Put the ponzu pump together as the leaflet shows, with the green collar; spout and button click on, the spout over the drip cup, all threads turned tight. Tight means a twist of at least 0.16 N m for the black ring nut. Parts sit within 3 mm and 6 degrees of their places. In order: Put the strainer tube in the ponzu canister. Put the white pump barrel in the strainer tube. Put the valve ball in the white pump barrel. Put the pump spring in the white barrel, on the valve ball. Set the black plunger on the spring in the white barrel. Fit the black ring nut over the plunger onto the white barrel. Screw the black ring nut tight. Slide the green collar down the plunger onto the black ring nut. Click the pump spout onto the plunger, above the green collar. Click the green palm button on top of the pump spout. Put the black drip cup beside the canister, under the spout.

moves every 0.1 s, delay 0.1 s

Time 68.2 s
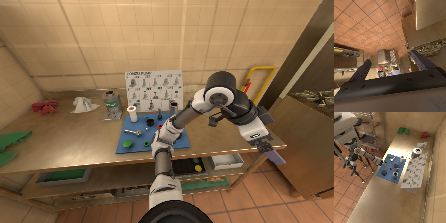C539 R575568299575565485520499598110e495610330 E510539

hold
Re487495501
Re468484501
Re456474499
Re453470496
Re454468493
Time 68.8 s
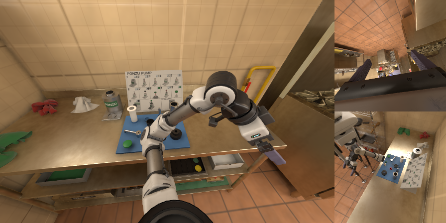C539 R575568299575565485520499598110e483603330 E510539

Re456465490
Re459464488
Re463461485
Re464460481
Re468457479
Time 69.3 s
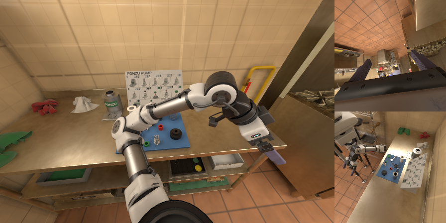C539 R575568299574565485520499598110e460583325 E510539

Re464449473
Re472453473
R499500500e479457473
Re483458472
Re490469479
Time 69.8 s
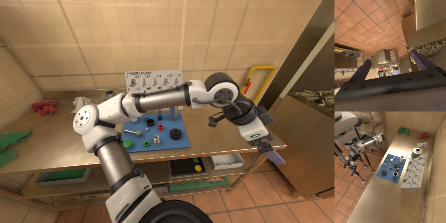C539 R575568299574565485520499598110e446560312 E510539

hold
R500500501
hold
hold
hold
E511503
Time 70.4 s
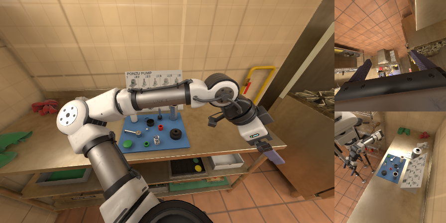C539 R575568299575565485520499598110e443552307 E510539

E535510
E566519
E598528
E624536
E642542
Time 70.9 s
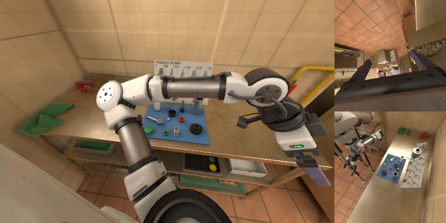C543 R592566275567565464548499587110e469550321 E527544

E650544
E647543
E633538
E609532
E578523
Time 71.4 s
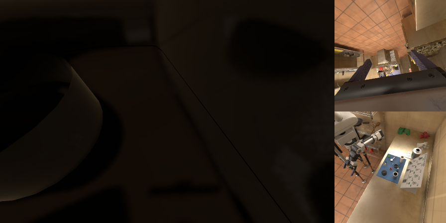C556 R599562201522565427596499529110e542546320 E571557

hold
hold
hold
hold
hold
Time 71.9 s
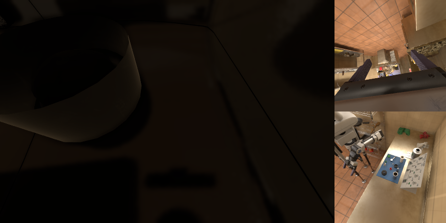C560 R590561183507565424600499508110e560545311 E583560

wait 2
E496498
E477488
E446472
E415456
E397447
E400449
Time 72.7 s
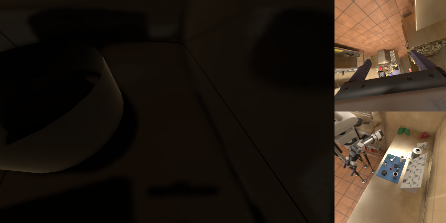C554 R598562198521565427596499526110e544547319 E572555

E424461
hold
hold
hold
hold
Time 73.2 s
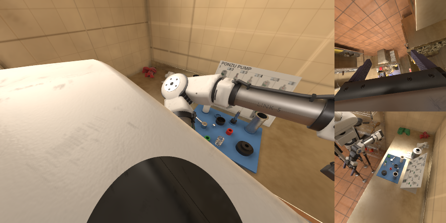C543 R603566234546565440580499560110e509550326 E551544

hold
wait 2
B500502501
B502509503
B504519507
B505527510
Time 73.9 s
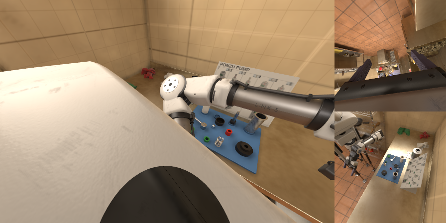C543 R603566235546565440580499561110e508550327 E550543

B505530511
B505528510
B504522508
B502513505
hold
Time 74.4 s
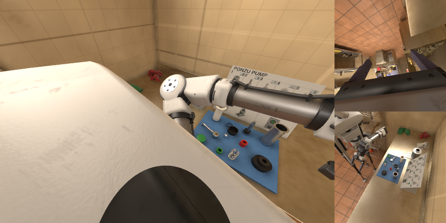C543 R603566234547565440580499561110e509550326 E550543

B500500500
B500501501
B501502501
B501504501
B501505502
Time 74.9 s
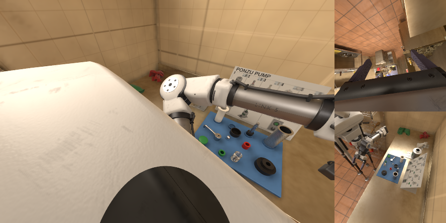C543 R603566234547565440580499561110e509550326 E550543

B501505502
B501506502
B501507502
B501508503
B502508503
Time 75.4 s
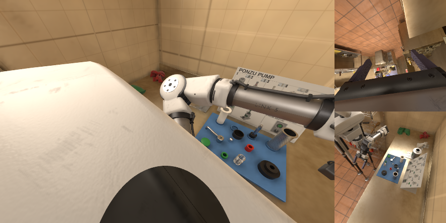C543 R603566234547565440580499561110e509550326 E550543

B502508503
B502509504
B501510504
B501510504
B502510503
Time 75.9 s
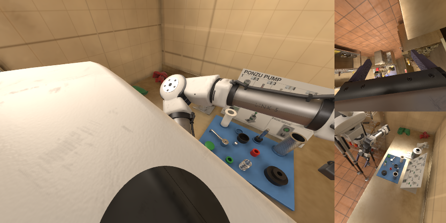C543 R603566234547565440580499561110e509550326 E550543

B502510504
B502510504
B502511504
B502511504
R500500500 B502510504
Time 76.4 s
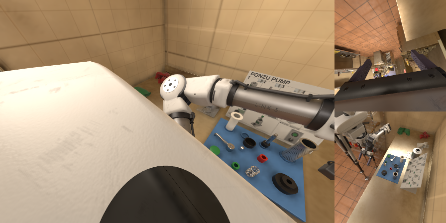C543 R603566234547565440580499561110e509550326 E550543

B502510504
B502510503
B502510503
B502509503
B501508504
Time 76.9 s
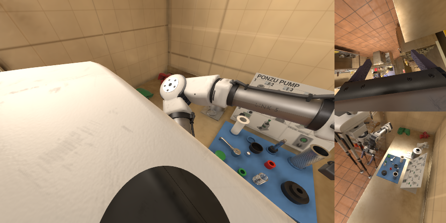C543 R603566234547565440580499561110e509550326 E550543

B501508503
B501507503
B502507502
B501506502
B501505502
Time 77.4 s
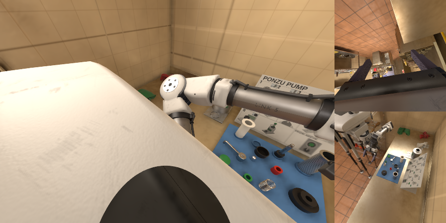C543 R603566234547565440580499561110e509550326 E550543

B501504502
B501503501
B500503501
hold
hold
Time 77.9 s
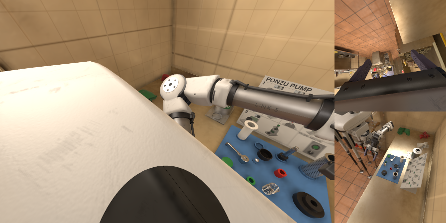C543 R603566234547565440580499561110e509550326 E550543

hold
hold
hold
hold
hold
hold
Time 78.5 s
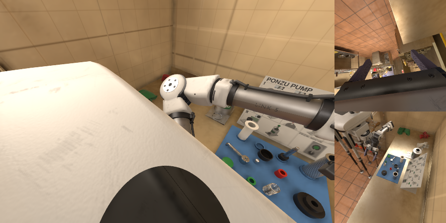C543 R603566234547565440580499561110e509550326 E550543

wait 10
E499500
E485503
E458508
E425514
E401518
E393519
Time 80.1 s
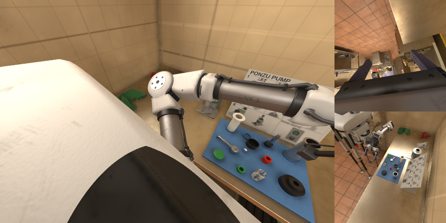C545 R601566249555565447570499571110e495550326 E542545

E406517
E437512
hold
hold
hold
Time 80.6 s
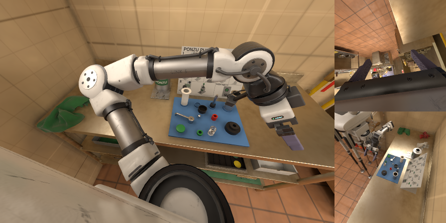C549 R583564292572565476533499594110e454548316 E517550

hold
hold
hold
R501501510505502499464
R503502521511504499500
R504506528519507498500e503502503
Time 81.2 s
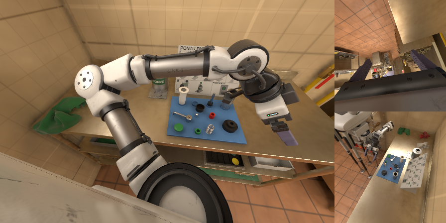C550 R582564293572565477532498595110e453549315 E516550

R504510531527510497500e502502502
R503511533531511498500e502501502
R504512535532512500500e503499502
R504513535533512502500e503496501
R503512535533512503500e503497501
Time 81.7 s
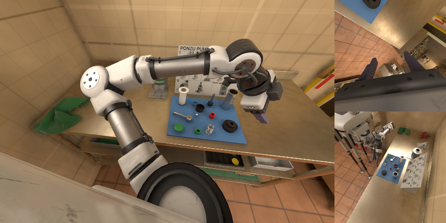C550 R585569312572569497548453574074e455550317 E516550

R502511534532512505500e504495501
R503512534531512506500e505493501
R503512534531513508500e506491501
R503512534531513510500e507490501
R502511534531512511500e509492502
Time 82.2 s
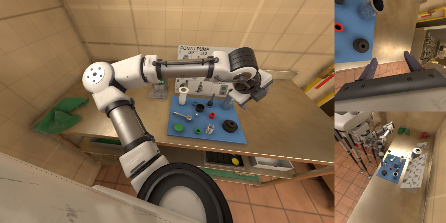C550 R586576331567570523567429522074e457547318 E516550

R502511534530512512500e510502507
R502511534529512514500e512504509
R502512534528511516500e513495506
R502511534528511517500e515500508
R502510533527510518500e515504510
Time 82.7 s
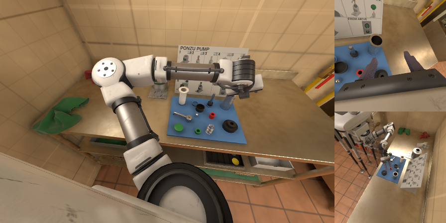C550 R588582349558566547581451468074e463546321 E516550

R502509530526510519500e515506510
R502508527524509519500e516499507
R504510523515505513500e514501507
R506511519506502505500e511503506
R504508511e505503503
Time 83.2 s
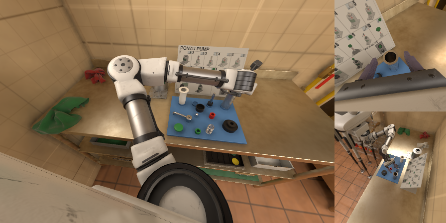C550 R589587365547559566582499443074e471547326 E516550

R501502504500500500500e502501501
hold
hold
R503509502
R505518505
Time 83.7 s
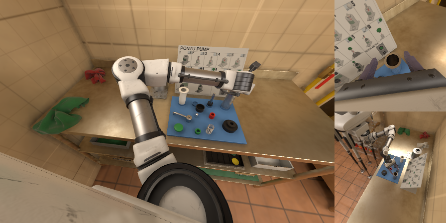C550 R590589368547558566582500442074e473548327 E516550

R506521506
R504517505
R502510502
hold
hold
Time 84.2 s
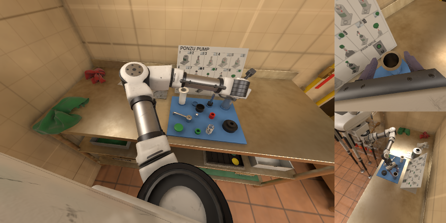C550 R592598371547558566582500443074e475553329 E516550

hold
R500500500500500500479
hold
hold
hold
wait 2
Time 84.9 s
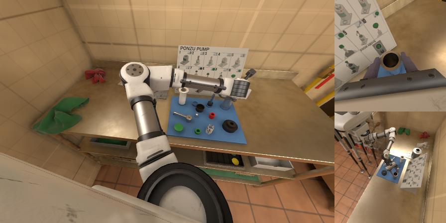C550 R592598371547558566582500443058e475553329 E516550

R500493500
R500480501500500500495
R499465501500498500500
R498452501500495500500e505487497
R491448505501492500500e503490497
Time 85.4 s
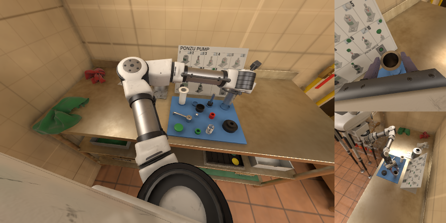C550 R592587371545559567583500444057e475549328 E516550

R478454513501490500500e494495496
R463466520500489500500e483505495
R452481525500490500500e473508491
R448490528500491500500e468504486
R447492528500491500500e469501484
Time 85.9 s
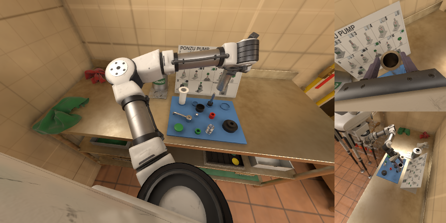C550 R574568380532559574592500460057e469548325 E516550

R447492528501490500500e472501484
R447492528501490500500e474502484
R447492528500491500500e476503484
R447492527500491500500e479503485
R447492527500491500500e482502486
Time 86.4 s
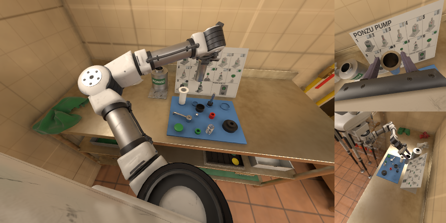C550 R545564395519558579597500477057e454549316 E516550

R447491527500491500500e484501487
R447491527500491500500e486501488
R447492527500491500500e489501490
R447493527500491500500e492500492
R447492527501491500500
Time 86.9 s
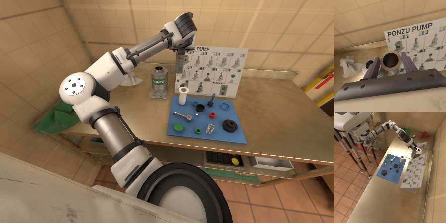C550 R516560410505559581600500493057e445551309 E516550

R446491527501490500500
R447492527500491500500
R457497522500492500500e499500499
R472506514501495500500e498502499
R485508507501497501500
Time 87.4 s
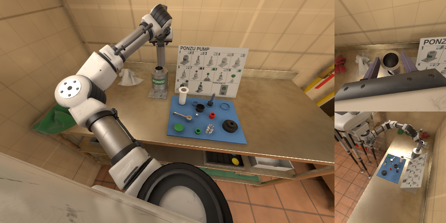C550 R489557424493559581600499509057e443551307 E516550

hold
hold
hold
hold
R500506499499500499500
R500511498
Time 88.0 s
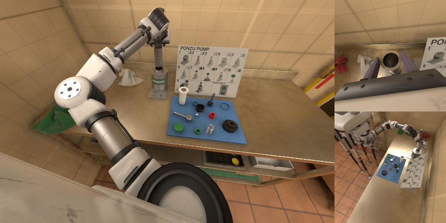C550 R487559425491558581599500511057e442552307 E516550

R500513498
R500515499
R500523500
R500531500
R501535499
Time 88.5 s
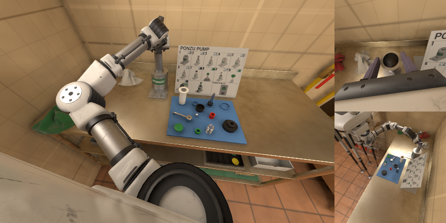C550 R487567424491559580599499511057e440557307 E516550

R501536499e494516497
R500534500e495513497
R500531500e496514498
R500524500e498512500
R500516500e498509499
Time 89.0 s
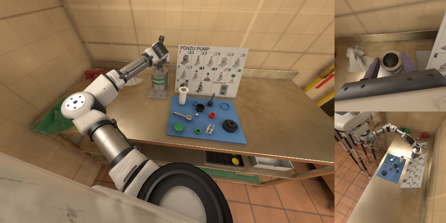C550 R487586424491559580599499511057e438565306 E516550

R500508499e499507500
Re499501499
hold
hold
R501500500500500500517
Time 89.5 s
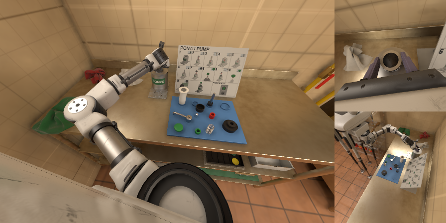C550 R487590424491559580599499511057e437568306 E516550

hold
hold
hold
hold
hold
R500499498500501500500
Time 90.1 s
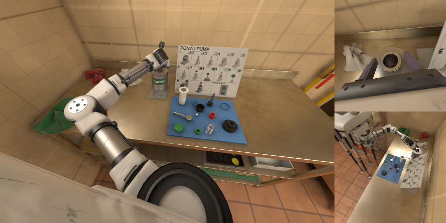C550 R487590424491559580599499511074e437568306 E516550

R502492490
R507487480500502500500
R520492469499505500500
R532502460499506500500
R537507456500507500500
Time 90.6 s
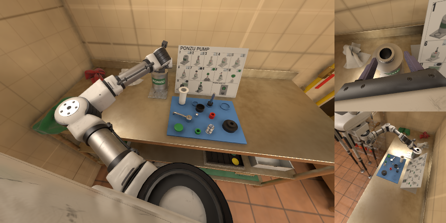C550 R493587414496559580600500506074e435566302 E516550

R538508455499507500500
R538507455499507500500
R539507455499507500500
R539507455499507500500e501497501
R537507458499507500500e502496503
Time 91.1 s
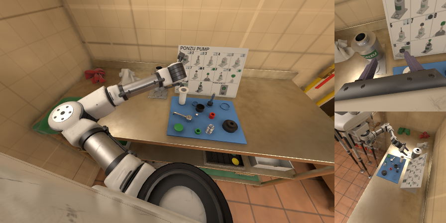C550 R514591389506560580600500493074e432567299 E516550

R527511471499506500500
R517515485
R508511494
R503503499500501500500
R500500500
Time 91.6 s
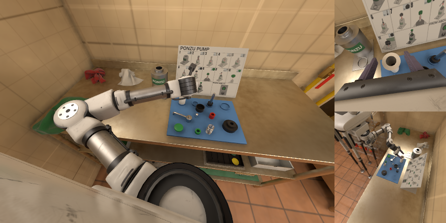C550 R525596378511560579599500486074e433568301 E516550

hold
R500501501
R499506502
R498511503
R499513503
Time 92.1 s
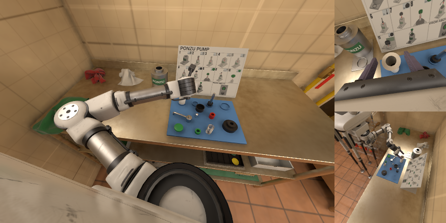C550 R524598378512560579599500485074e433569301 E516550

R500511503
R500507502
hold
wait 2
R500500499500500500479
hold
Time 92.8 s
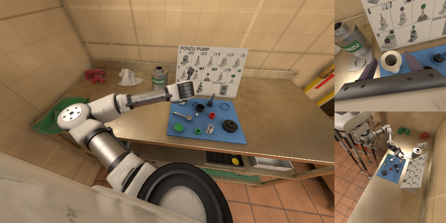C550 R524602380512560579599500485074e433572301 E516550

hold
hold
hold
hold
R500493500
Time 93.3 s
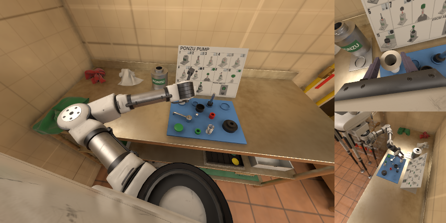C550 R524602379512560579599500485057e433572301 E516550

R500482501500500500495
R497470504500499500500
R491462510500497500500
R483461520500495500500
R476467530500495500500
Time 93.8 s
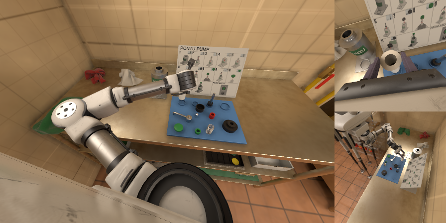C550 R522590381510560579599500488057e433565301 E516550

R471471536501494500500
R469472537501494500500
R470472537500495500500
R470472537500495500500
R469472537501494500500e508486505
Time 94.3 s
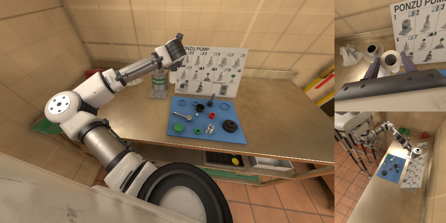C550 R507573400502561579600499498057e435559301 E516550

R469472536501494501500
R470473536501494501500
R470476536501494500500
R476489529500495500500
R486507516
